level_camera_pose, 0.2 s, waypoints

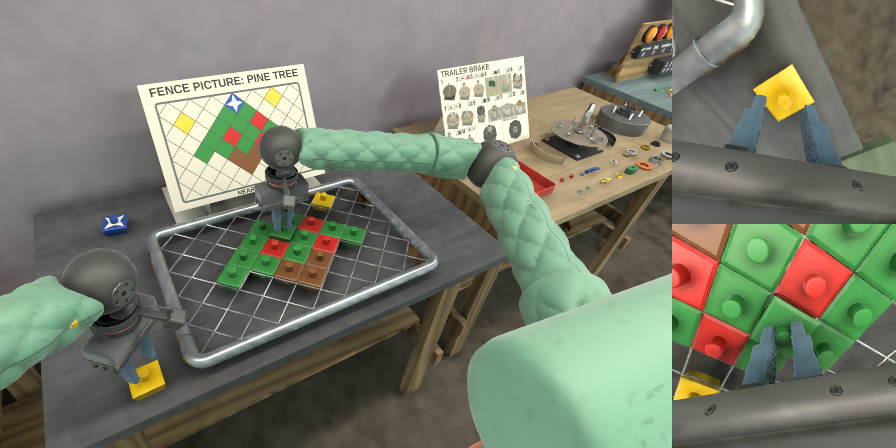R -81 637 726, 0 100 0, -88 1 -48, 16. L -283 641 362, 0 100 0, -24 0 -97, 36. Base. Camera 710, 5 65 76, 100 -7 0
R480659432500600500412501452016 L429660340500600500476500403036 B500500500

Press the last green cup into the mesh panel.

R480664432500600500412500452000 L429665340500600500477500403036
